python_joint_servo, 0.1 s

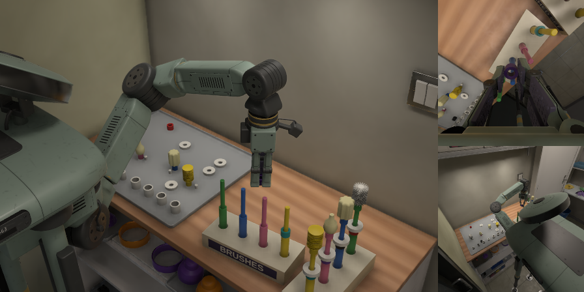R joints -19 121 66 97 55 108 -41, 551 -268 224, 0 1 -100, -76 -65 0, 21. Torso joints 591. Base. Camera -240 -874 993, 60 56 -57, 67 -74 -2
arm.servo_j([-0.332, 2.105, 1.145, 1.689, 0.959, 1.878, -0.713])
arm.gripper.move(0.021)
torso.move(0.591)
base.move(0.000, 0.000, 0.000)

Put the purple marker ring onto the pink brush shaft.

arm.servo_j([-0.251, 2.086, 1.139, 1.684, 0.982, 1.883, -0.770])
arm.gripper.move(0.016)
torso.move(0.592)
